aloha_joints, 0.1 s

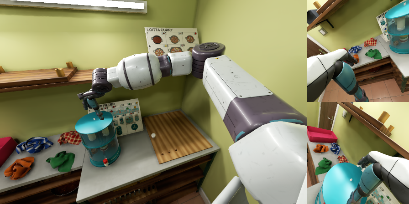R joints 116 39 -110 104 65 -51 59, 746 -49 379, 7 4 -100, 94 33 8, 119, tips 21 -14 152, 34 130 153, 9 130 155. L joints 22 64 -8 129 50 -81 38, 550 372 286, 0 0 -100, -100 0 0, 119, tips 21 13 152, 30 -130 154, 6 -130 154. Torso joints 558. Base. Head -33 31. Camera 118 -49 762, 72 -47 -52, -55 -84 0
[0.379, 1.114, -0.138, 2.250, 0.864, -1.414, 0.668, 1.00, 0.021, 0.013, 0.152, 0.030, -0.130, 0.154, 0.006, -0.130, 0.154, 2.027, 0.675, -1.912, 1.819, 1.142, -0.883, 1.029, 1.00, 0.021, -0.014, 0.152, 0.034, 0.130, 0.153, 0.009, 0.130, 0.155, 0.558, 0.000, 0.000, 0.000, -0.578, 0.542]

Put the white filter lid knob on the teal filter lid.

[0.378, 1.115, -0.137, 2.251, 0.864, -1.414, 0.668, 1.00, 0.021, 0.013, 0.152, 0.030, -0.130, 0.154, 0.006, -0.130, 0.154, 2.046, 0.695, -1.905, 1.832, 1.163, -0.909, 1.019, 0.94, 0.021, -0.008, 0.153, 0.034, 0.121, 0.155, 0.009, 0.124, 0.155, 0.558, 0.000, 0.000, -0.001, -0.578, 0.542]
